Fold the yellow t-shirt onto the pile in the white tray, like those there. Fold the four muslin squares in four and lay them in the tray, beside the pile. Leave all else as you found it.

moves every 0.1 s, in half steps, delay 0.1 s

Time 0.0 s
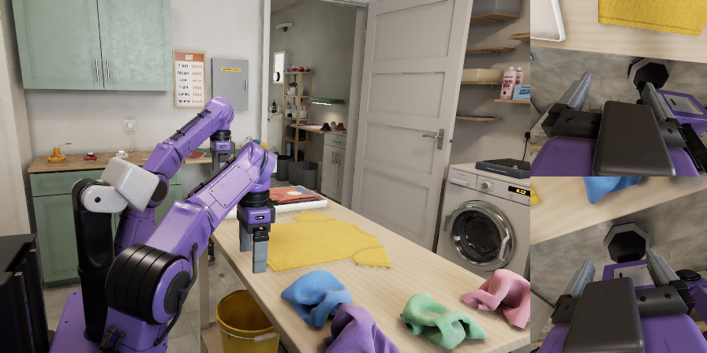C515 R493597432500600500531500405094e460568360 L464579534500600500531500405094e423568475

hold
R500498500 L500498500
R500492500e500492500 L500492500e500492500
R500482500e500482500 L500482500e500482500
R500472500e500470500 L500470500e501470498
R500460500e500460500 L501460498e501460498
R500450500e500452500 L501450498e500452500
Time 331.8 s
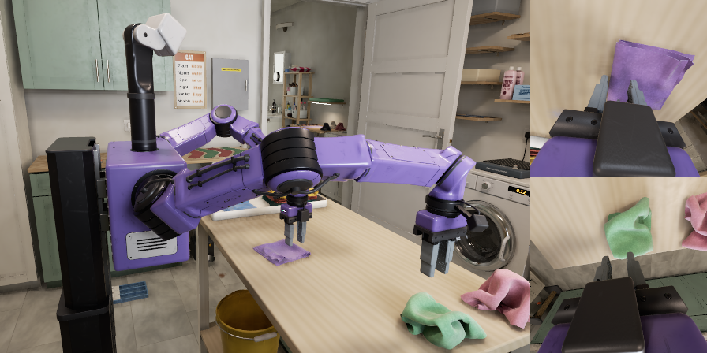C515 R588595419500600500592500540030e509532392 L525627521499600500417499445038e464533564

L500516500
hold
hold
hold
hold
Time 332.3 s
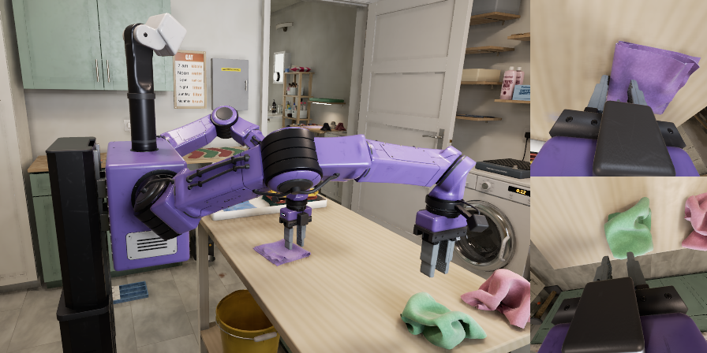C515 R588595419500600500592500540030e509532392 L525629521500600500417500445038e465534564

L498502499
L498504499
L500506500
L500508500
L500508500
L500508500
L498510499
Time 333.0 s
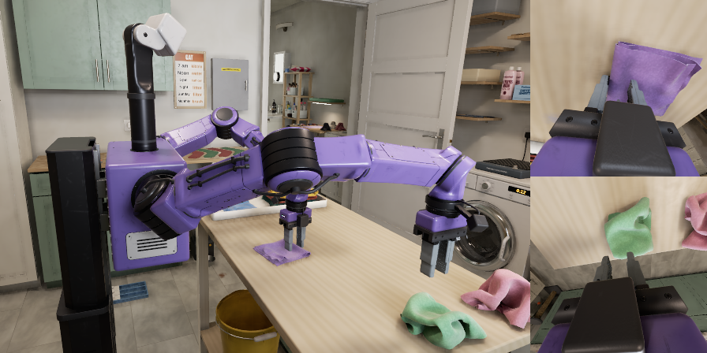C515 R588595419500600500592500540030e509532392 L525631521500600500417500445038e465535563

L496510499
L494508498500502500494
L495506496
L494506498501500498496
L493506496
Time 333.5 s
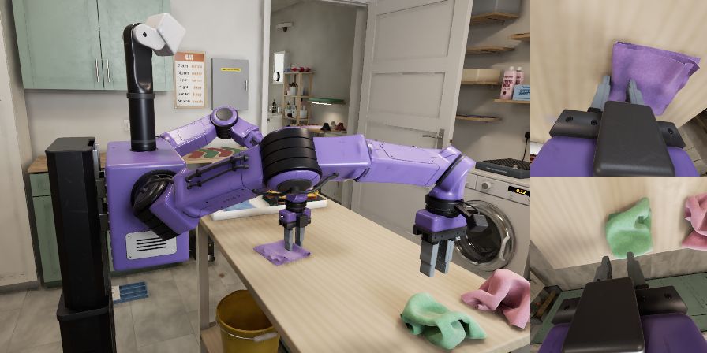C515 R588595419500600500592500540030e509532392 L524631521500600500416500445028e465534564

L492506497500500500495
L493508496
L493508496500500500496
L493506496
L491506495500500500495
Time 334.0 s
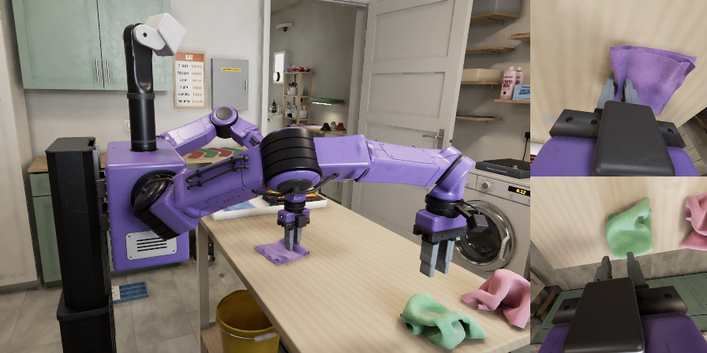C515 R588595419500600500592500540030e509532392 L524631520500600500416500445019e465534563

L489506494
L489508494500500500493
L491506495500500500493
L494506498500500500494
L496506499500500500494
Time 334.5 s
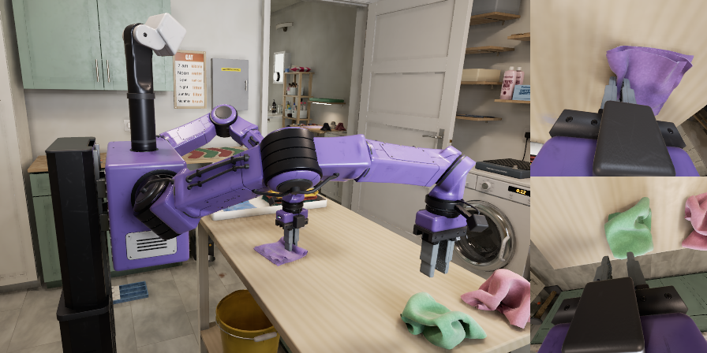C515 R588595419500600500592500540030e509532392 L522631519501600500416501445011e465533563

hold
hold
hold
L497508501501500503490
hold
hold
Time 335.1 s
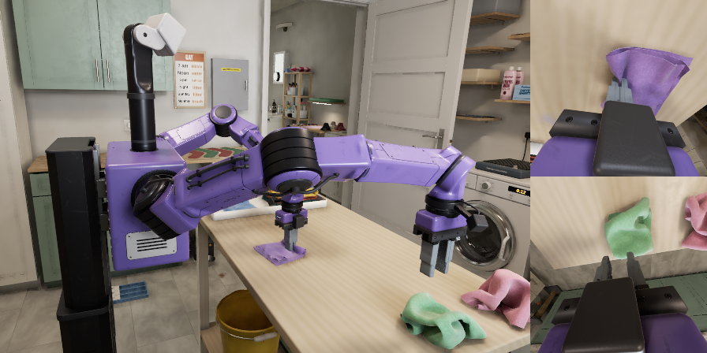C515 R588595419500600500592500540030e509532392 L522631519501600500417501445004e465533563

hold
L498492499
L496484499
L493468496
L489456494
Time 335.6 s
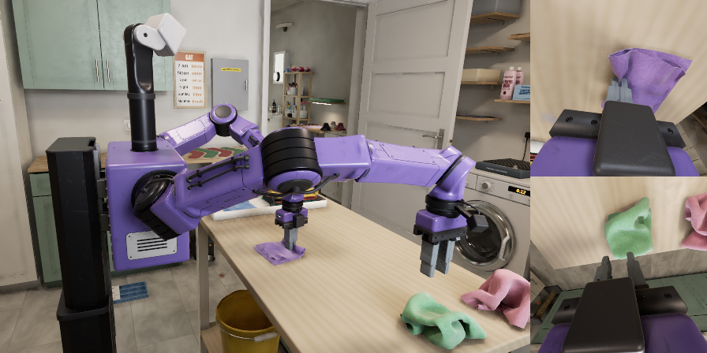C515 R588595419500600500592500540030e509532392 L522629519500600500416500445003e464532563

L486446493500498500500
L481446494499494502500
L480450495499492502500
L480458497499490502500
L482468498500492500500
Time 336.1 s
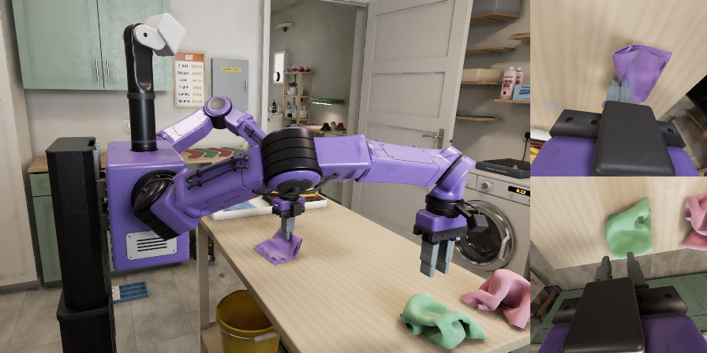C515 R588595419500600500592500540030e509532392 L518619517500600500418500442003e460525563

L486476497500494500500
L490486499e494494506
hold
hold
hold
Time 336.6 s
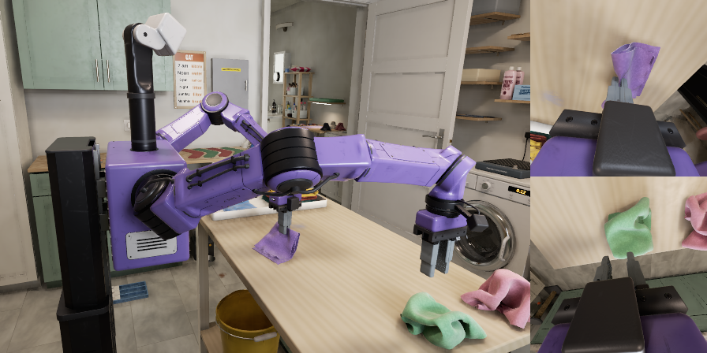C515 R588595419500600500592500540030e509532392 L516616517500600500420500440003e458523564

R500500500
hold
L498492499500494500500
L494482500498488499500
L485466507498478499500
L475454517496466499500
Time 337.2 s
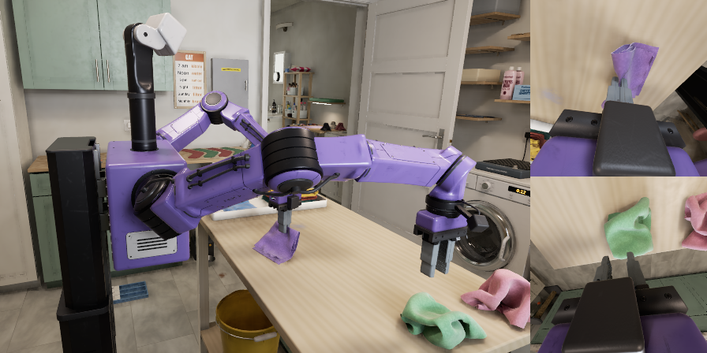C515 R588595419500600500592500540030e509532392 L516614517500600500422500437003e457522564

L471450530494458498500
L469454540492454499500
L471466547492452499500
L476476553491452501500e448484539
L475484559489452501500
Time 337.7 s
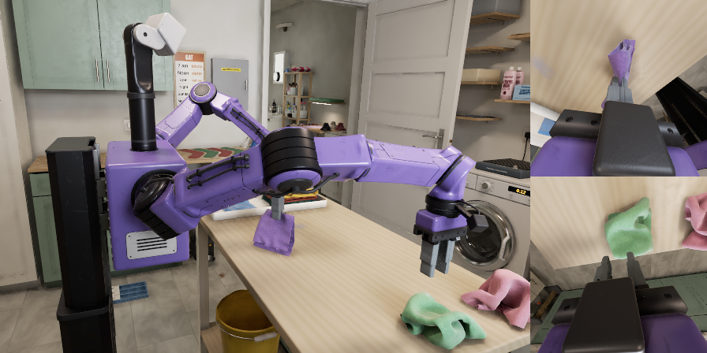C515 R588595419500600500592500540030e509532392 L510605524502600495444497417003e448515568

L475486566489452502500
L473488571487452502500
L472490575489454501500
L472494575489454501500
L474496576489454501500
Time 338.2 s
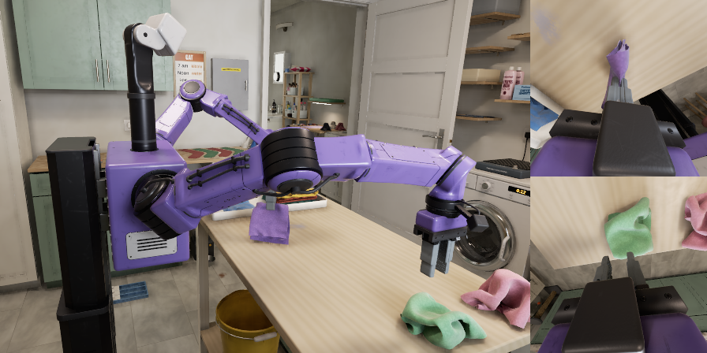C515 R588595419500600500592500540030e509532392 L505603539505599488476489403003e434513579

L474498576489456502500e439510542
L474498576487458502500
L472500575484462503500
L471502577484464503500
L471504577484466503500
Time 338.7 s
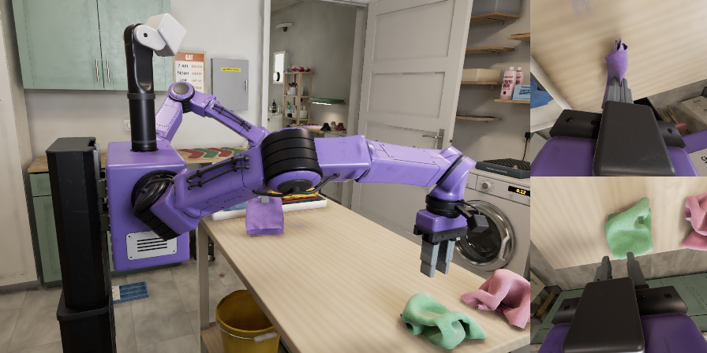C515 R588595419500600500592500540030e509532392 L500602553508598481502480402003e424515586

L472508575484466503500
L472508575482464502500e440536539
L472510575480462502500
L470512574480466502500
L471512572481476500500
